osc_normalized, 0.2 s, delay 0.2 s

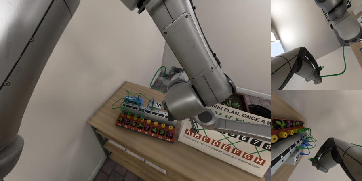R 609 -119 210, 86 15 -49, -6 98 19, 0, tips 17 42 133, 17 64 135, 7 49 68, -11 47 60. L 561 -62 437, 79 56 -24, -58 82 1, 0, tips 18 -40 122, 20 -60 123, 7 -49 67, -11 -47 60. Base. Head 8 42. Camera 138 7 716, 74 10 -67, 13 -99 0

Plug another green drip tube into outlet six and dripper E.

[0.030, 0.056, -0.147, -0.081, 0.115, -0.037, 1.00, 0.001, 0.011, -0.008, 0.000, 0.000, 0.000, 0.000, 0.000, 0.000, 0.000, 0.000, 0.000, 0.009, 0.104, -0.148, -0.028, -0.008, 0.099, 0.99, 0.000, -0.001, -0.006, 0.000, 0.000, 0.000, 0.000, 0.000, 0.000, 0.000, 0.000, 0.000, 0.000, 0.000, 0.000, 0.000, 0.000]
